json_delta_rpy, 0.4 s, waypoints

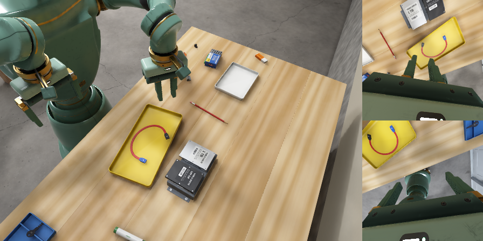R 471 -187 250, 0 0 -100, 0 -100 0, 110. L 638 44 230, 9 -5 -99, -48 -88 0, 29. Camera 951 -289 754, -35 45 -82, 76 64 3

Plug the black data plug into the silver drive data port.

{"right": {"position": {"x": 3.4, "y": -0.5, "z": -106.5}, "rotation": {"roll": -0.1, "pitch": 0.6, "yaw": 0.0}}, "left": {"position": {"x": 4.5, "y": -0.4, "z": -108.7}, "rotation": {"roll": 0.0, "pitch": 0.9, "yaw": 0.0}}}
